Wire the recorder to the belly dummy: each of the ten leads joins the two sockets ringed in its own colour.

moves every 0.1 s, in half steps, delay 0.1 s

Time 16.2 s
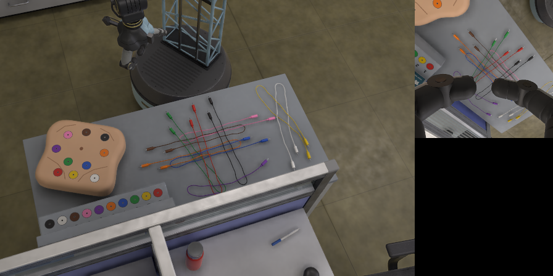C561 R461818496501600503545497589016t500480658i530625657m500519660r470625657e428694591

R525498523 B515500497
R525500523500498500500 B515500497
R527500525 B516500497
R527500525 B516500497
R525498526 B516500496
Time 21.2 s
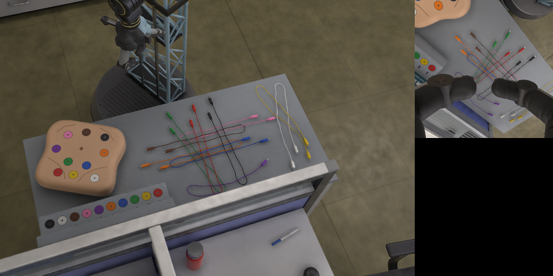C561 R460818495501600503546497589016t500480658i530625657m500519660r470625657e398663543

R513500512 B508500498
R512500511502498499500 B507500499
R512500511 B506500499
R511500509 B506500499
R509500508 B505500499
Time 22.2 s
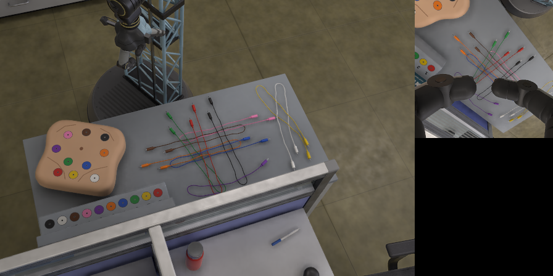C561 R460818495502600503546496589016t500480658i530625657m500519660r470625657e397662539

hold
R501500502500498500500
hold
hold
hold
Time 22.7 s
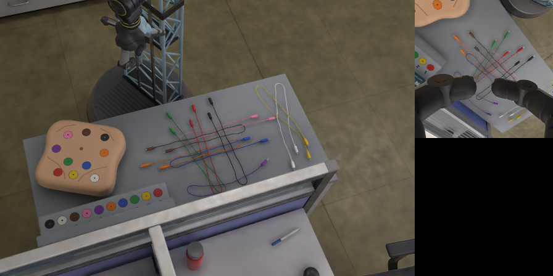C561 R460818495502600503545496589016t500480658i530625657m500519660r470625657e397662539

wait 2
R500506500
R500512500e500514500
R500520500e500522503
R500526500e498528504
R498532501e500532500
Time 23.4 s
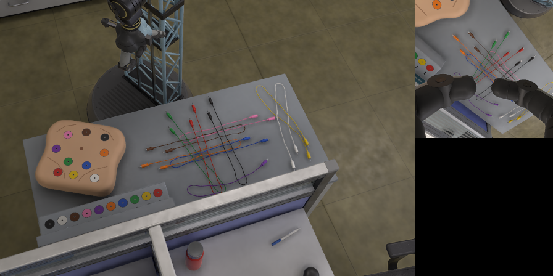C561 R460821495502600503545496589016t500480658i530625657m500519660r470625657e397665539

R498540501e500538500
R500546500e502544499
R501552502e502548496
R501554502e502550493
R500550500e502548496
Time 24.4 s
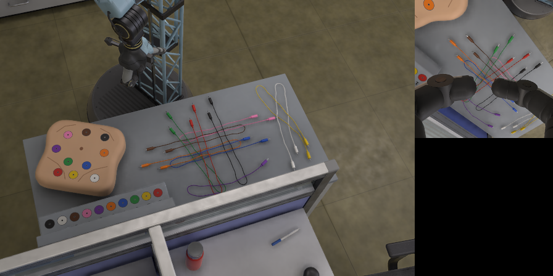C561 R460844496502600503545496589016t500480658i530625657m500519660r470625657e397689538

R500544500e500542500
R500544500e500544500
R500542500e500544503
R498544501e498546501
R500542500e500544503
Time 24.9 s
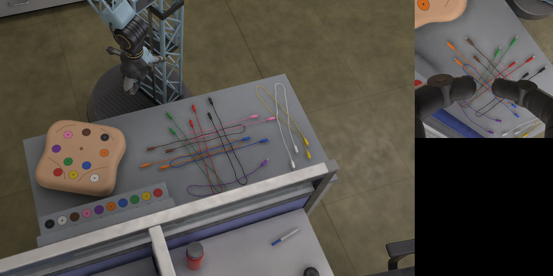C561 R460856495502600503545496589016t500480658i530625657m500519660r470625657e397700538

R500546500e500546500
R500544500e500546500
R498548501e500546497
R498542501e501542502
R501544502e500544500
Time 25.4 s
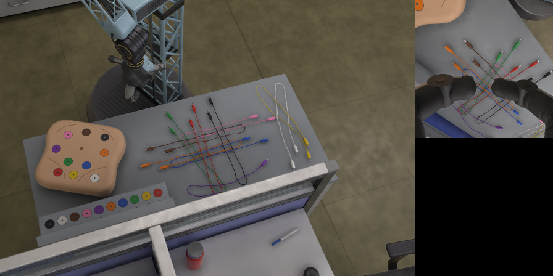C561 R460868496502600503545496589016t500480658i530625657m500519660r470625657e397712537

R500542500e498544501
R500542500e500544500
R500540500e500542503
R501544502e500544500
R498544501e500544500
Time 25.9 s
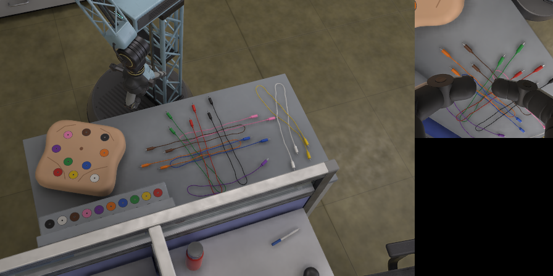C561 R460878496502600503545496589016t500480658i530625657m500519660r470625657e397723538

R500546500e502544499
R500542500e500544500
R500544500e500544500
R498544501e500544500
R498544501e500544500
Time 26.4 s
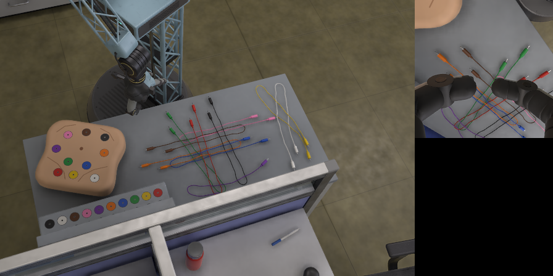C561 R460890495502600503545496589016t500480658i530625657m500519660r470625657e397734538

R500542500e500544500
R500542500e500542500
R500540500e500542500
R500542500e500542500
R500542500e501542502
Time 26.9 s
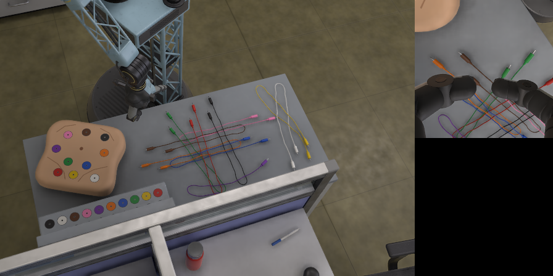C561 R460901495502600503545496589016t500480658i530625657m500519660r470625657e397745538

R500544500e500544500
R500542500e500544500
R498544501e500544500
R498542501e500542503
R501536502e498540507
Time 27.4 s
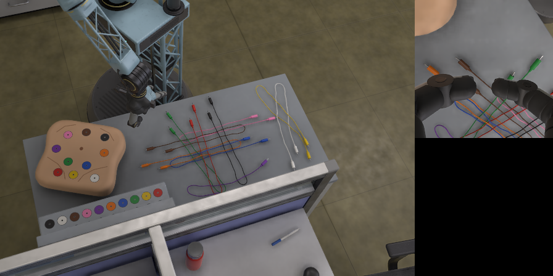C561 R460912495502600503545496589016t500480658i530625657m500519660r470625657e397756538

R500528500e497536508
R500522500e498526504
R500516500e498516501
hold
hold
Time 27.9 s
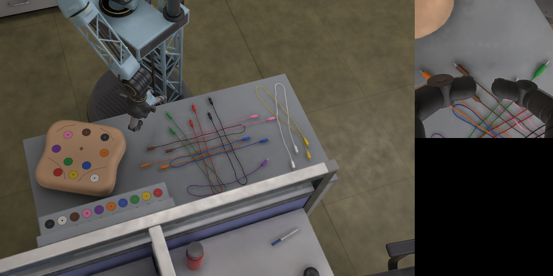C561 R460918495502600503545496589016t500480658i530625657m500519660r470625657e397762539

hold
hold
R504508489500494500500
R509516477502484499500
R515528456504470499500
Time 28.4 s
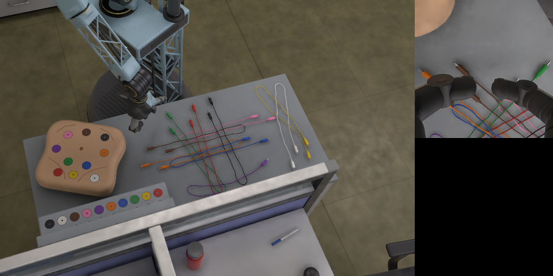C561 R461919494502600503542496591016t500480658i530625657m500519660r470625657e397763538

R521536439504460499500
R527544427504454499500
R531548423504450499500
R527550424503450500500
R526548430500452500500
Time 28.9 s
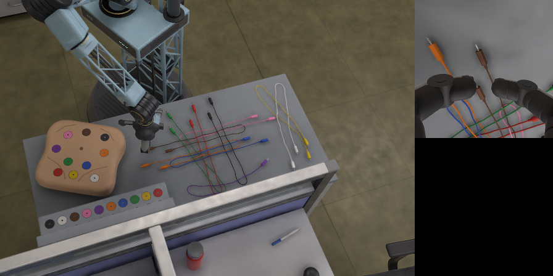C561 R467929478501600509505491599016t500480658i530625657m500519660r470625657e394781521

R523550438497454500500
R519550449497456500500
R511546470498466501500
R504534489498476501500
R500518500497488500500
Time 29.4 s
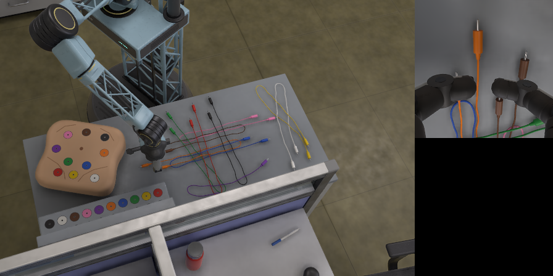C561 R471942465497600509468490594016t500480658i530625657m500519660r470625657e397801508

hold
R500500500
hold
R497502500
R489510496500502500500
R477520491
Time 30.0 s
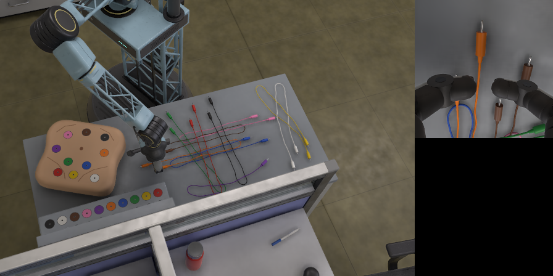C561 R471943465497600508466491594016t500480658i530625657m500519660r470625657e397801507

R468530488500504500500
R467534486500504500500
R478532493
R490526498
R497516500
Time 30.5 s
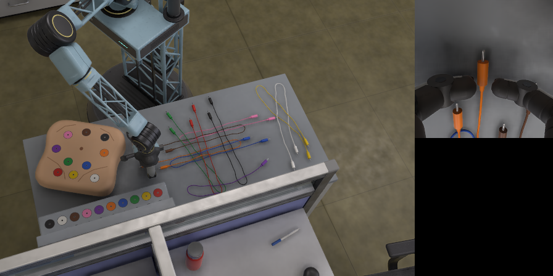C561 R465951463497600509469491595016t500480658i530625657m500519660r470625657e394806506

hold
Rt500498501
Rt500498502
Rt500499502m500498500
R498504501t500503502m500495500
Rm500495500
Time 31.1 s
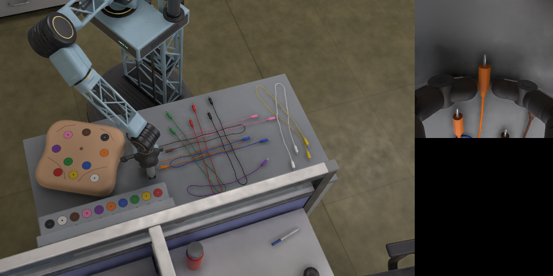C561 R465951462497600508469492595014t500481656i530625657m500518660r470625657e395806506

Rm500495500
R498504504t500503502m500498500
Rt500499500i500498501m500495497r500498501
Rt500503498i500493506m500491494r500493506
Rt500505497i500493506m500486492r500493506
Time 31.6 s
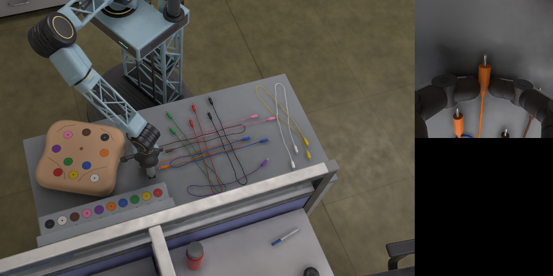C561 R465951462497600508469492595007t500484657i530623658m500514660r470623658e395806506

Ri500492506m500488493r500492506
R498500501t500508497i500492506m500486493r500492506
R498486501t500509496i500492506m500484491r500492506
R498468501i500492505r500492505e488488510
R498440501t500511495i500492505m500483490r500492505e486470520
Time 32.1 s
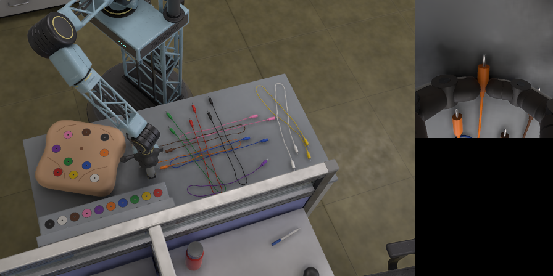C561 R465950462497600508469491595005t500484656i530611667m500512659r470611667e394805507

R498422501i500492505r500492505
R494408502500504500500i500492505r500492505
R486404499500510500500i500492504m500482490r500492504
R470402499502520499500
R452408499502532499500i500496502r500496502
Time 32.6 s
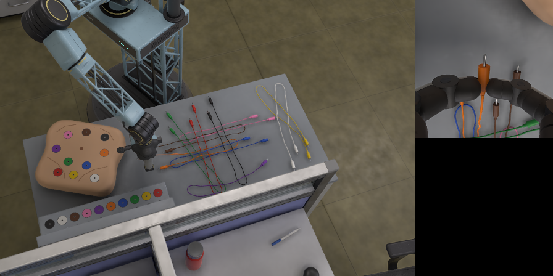C561 R463931463497600508472492596004t500485657i530600674m500512660r470600674e391794514

R420422503502544499500i500496502r500496502
R395442504502550499500
R393468502501546489500e433464569
R406488502499538477500e416488565
R416500504498532470500
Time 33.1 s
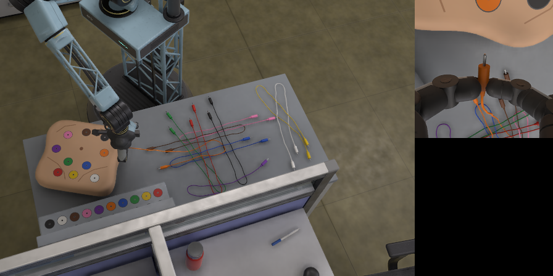C561 R441913463506600507510492599004t500485657i530595677m500512660r470595677e374779533

R426504506495528467500
R437504504491524465500
R444504503489522462500
R454506502487522461500
R476512497483524456500
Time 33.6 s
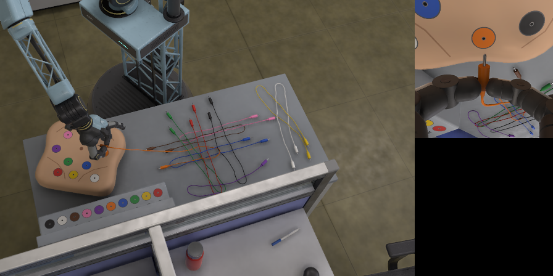C561 R425914463536593497530492595004t500485657i530594677m500512660r470594677e347789550

R503516495481526453500
R526520491479526452500
R543524489479524457500
R542528490484518469500
R526530496491510484500
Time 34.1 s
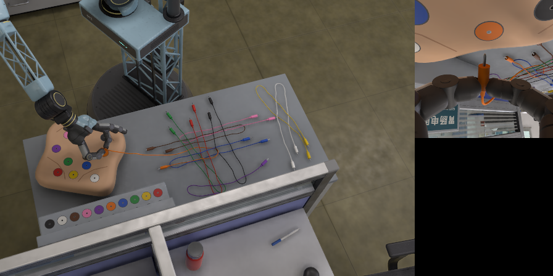C561 R430918460564572473547491588004t500485657i530594677m500512660r470594677e326813561

R510522502495504494500
hold
hold
hold
hold
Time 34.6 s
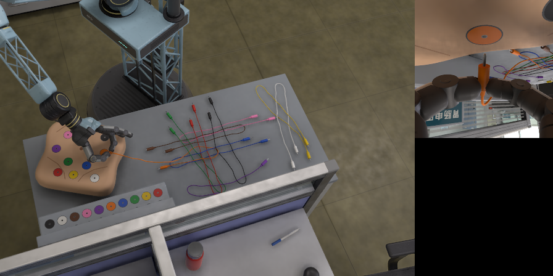C561 R432922460566568469549492586004t500485657i530594677m500512660r470594677e324817561

R497506503
R493514504
R488518505
R490516506
R492514507
R494510505
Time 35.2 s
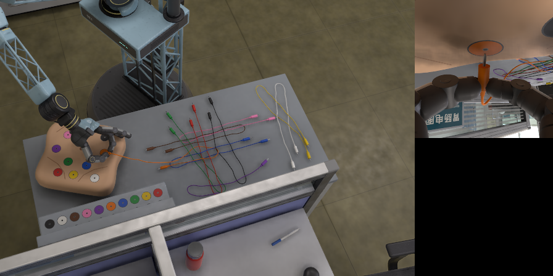C561 R430925461566568469549492587004t500485657i530594677m500512660r470594677e322820562

hold
hold
R497506503
hold
hold
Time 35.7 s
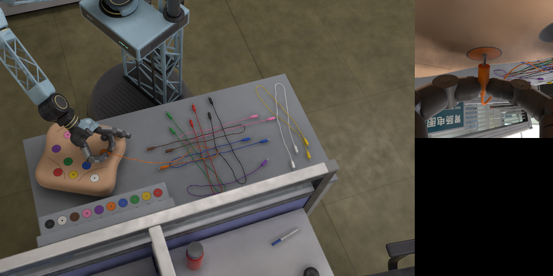C561 R429925462567568469550490586004t500485657i530594677m500512660r470594677e322820562

R498506501
R500506500
hold
R498504501
R498504501
hold
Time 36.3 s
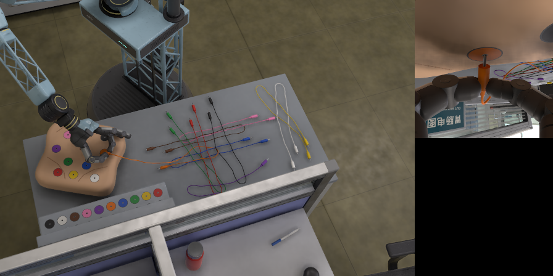C561 R429925461567568469550490586004t500485657i530595676m500512660r470594677e322820562

hold
hold
R500506500
hold
hold
hold
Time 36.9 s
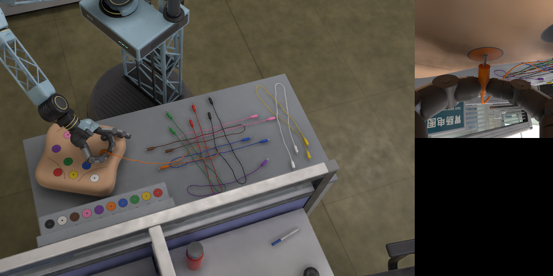C561 R429926461567568469550490586004t500485657i530595676m500512660r470594677e322820562

hold
R495502504t500509495i500499500m500485492
R491500508t500508495m500486493
R486498512497498503500m500488494
R481496514500498506500t500507496
R477494517502496511500m500489494
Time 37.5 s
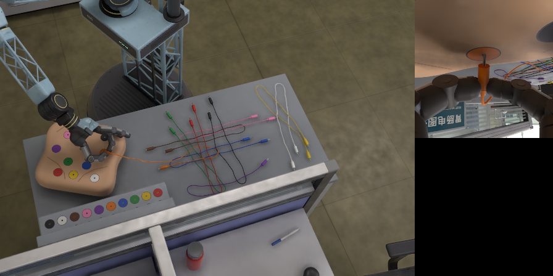C561 R428924463566569469551490585005t500485657i530594676m500512661r470594677e322818564

R479496515505494515500
R483498514506496513500t500507496
R485500513508498512500m500490495
R491502511505498509500
hold
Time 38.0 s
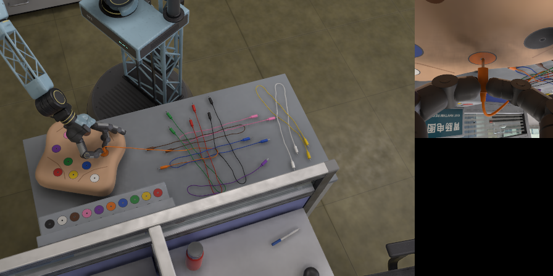C561 R424923465559576473550492586005t500484657i530594676m500512661r470594677e326808563

hold
hold
hold
hold
hold
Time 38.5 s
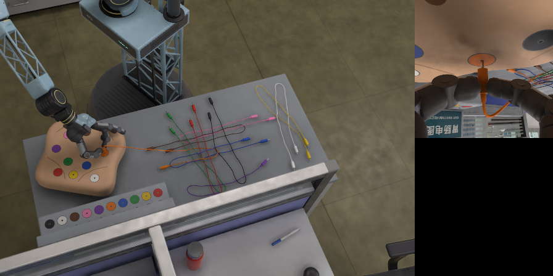C561 R424924466559576473550492586005t500484657i530594676m500512661r470594677e327807563

R500504500
R500508500
R500508500
hold
hold
hold
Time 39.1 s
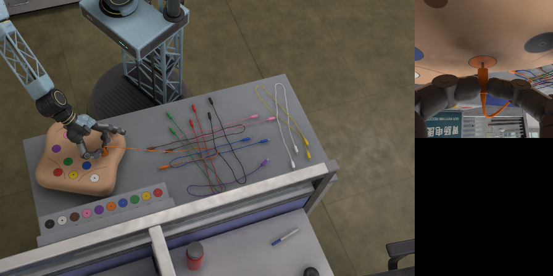C561 R424925465559576474549492587005t500484657i530594676m500512661r470594677e327807562

R498502504503500503500
R497502505504500505500t500511493i500504498m500484491r500504498
R497506505t500517488m500475483
R498508504503500503500t500514491i500502499m500479487r500502499
Rt500505497i500499501m500492496r500498501
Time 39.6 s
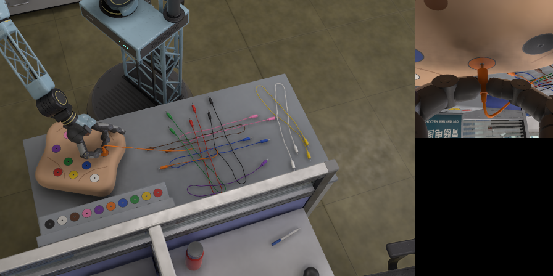C561 R423925466557578475550492586005t500484657i530597675m500512661r470597675e329805561

Rt500499500i500497501m500500501
R500504503m500501500
Rt500498500i500498501
R500502500m500502499
Rt500496500i500498501m500504500
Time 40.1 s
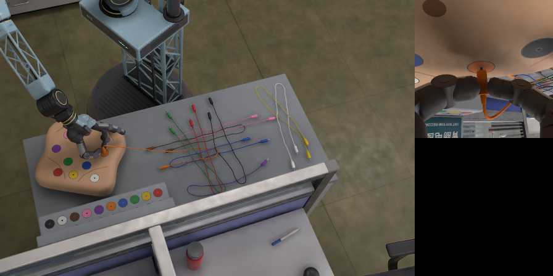C561 R423926466557579475550491586007t500483657i530596675m500513661r470595676e329805561

Rt500498500m500503500
Ri500497501
hold
R502500499
R507502496i500497502
R513504491t500502501i500528482m500497499r500530481
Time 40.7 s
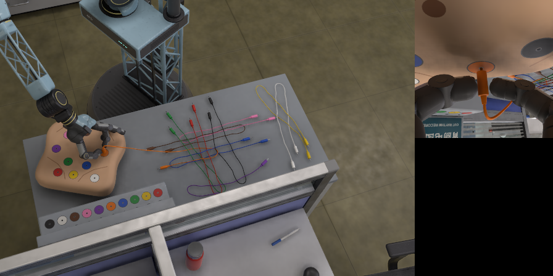C561 R423926466557579476550491586013t500481657i530596675m500516661r470595676e330805560

Rt500505501i500529482m500494499
R506502495
Rt500502499m500495498r500508494
Rt500508494i500497502m500485490r500497503
Rt500515489i500493506m500475482r500493506
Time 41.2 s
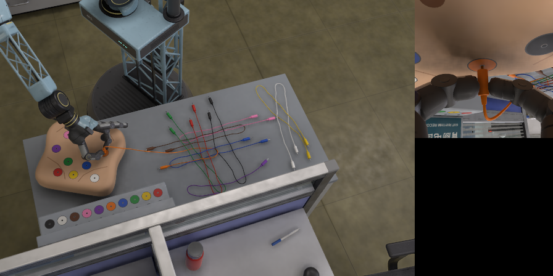C561 R425926465557579475550491586008t500483658i530624658m500514661r470624657e331805559

Rt500517489i500493506m500473481r500493506
R500502503t500518489i500492506m500473482r500492506
R500508503i500492506r500492506
R500514503i500492506r500492506
R500518503i500492505r500492505
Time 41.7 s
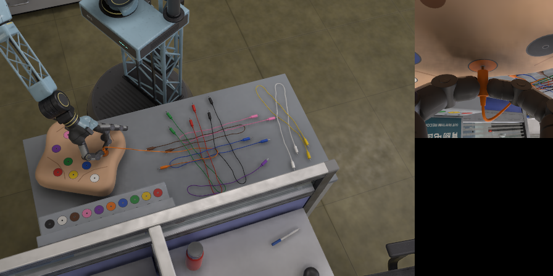C561 R425927465556579475550492586006t500484657i530612667m500513659r470613667e330805558

R500522503
R501524502
Ri500492504r500495503
Ri500492505r500494503
hold
